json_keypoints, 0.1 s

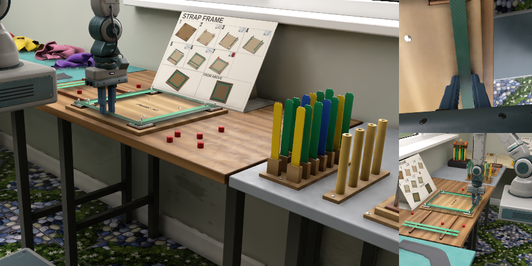R 345 -101 32, 0 0 -100, -100 7 0, 18. Base. Camera -550 -1202 422, 73 62 -31, 65 -76 3
{"arm": {"points": [344.1, -101.4, 151.8, 363.5, -102.1, 31.9, 325.6, -99.6, 31.8]}, "base": [0.0, 0.0, 0.000]}

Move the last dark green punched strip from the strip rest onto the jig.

{"arm": {"points": [344.3, -101.4, 152.1, 371.1, -102.5, 32.2, 318.3, -99.0, 32.0]}, "base": [0.1, 0.0, 0.000]}
